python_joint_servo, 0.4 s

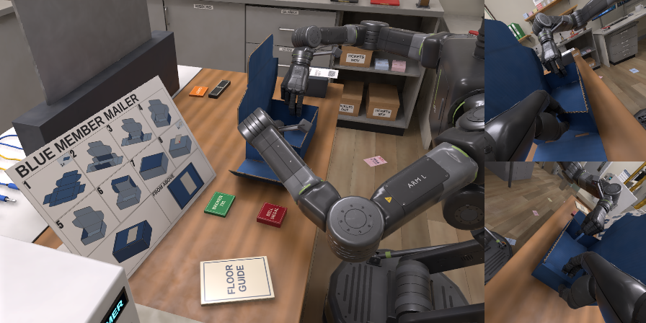R joints 87 46 -76 101 105 -70 -36, 463 -119 59, 0 -3 -100, 4 100 -3, 13, tips 16 40 122, 24 68 124, 5 68 125, -10 40 70, -22 39 58. L joints 68 46 -58 96 110 -68 -36, 464 108 44, -17 -26 -95, -21 95 -22, 0, tips 10 -46 123, 16 -56 126, 7 -45 62, -11 -42 56, -22 -42 51. Torso joints 223. Base. Camera 300 948 637, 25 -77 -59, -95 -31 0
right.servo_j([1.514, 0.803, -1.318, 1.756, 1.831, -1.216, -0.633])
right.gripper.move(0.013)
right.move_thumb(0.016, 0.040, 0.122)
right.move_index(0.024, 0.068, 0.124)
right.move_middle(0.005, 0.068, 0.125)
right.move_ring(-0.010, 0.040, 0.070)
right.move_little(-0.022, 0.039, 0.058)
left.servo_j([1.187, 0.798, -1.008, 1.668, 1.926, -1.194, -0.627])
left.gripper.move(0.000)
left.move_thumb(0.010, -0.046, 0.123)
left.move_index(0.016, -0.056, 0.126)
left.move_middle(0.007, -0.045, 0.062)
left.move_ring(-0.011, -0.042, 0.056)
left.move_little(-0.022, -0.042, 0.051)
torso.move(0.223)
base.move(0.000, 0.000, 0.000)

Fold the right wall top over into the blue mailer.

right.servo_j([1.515, 0.800, -1.319, 1.751, 1.832, -1.220, -0.634])
right.gripper.move(0.000)
right.move_thumb(0.018, 0.057, 0.114)
right.move_index(0.022, 0.057, 0.122)
right.move_middle(0.005, 0.056, 0.120)
right.move_ring(-0.010, 0.040, 0.065)
right.move_little(-0.021, 0.040, 0.056)
left.servo_j([1.175, 0.789, -1.021, 1.639, 1.929, -1.207, -0.628])
left.move_thumb(0.017, -0.059, 0.117)
left.move_index(0.019, -0.038, 0.118)
left.move_middle(0.006, -0.045, 0.062)
left.move_ring(-0.010, -0.042, 0.056)
left.move_little(-0.021, -0.041, 0.052)
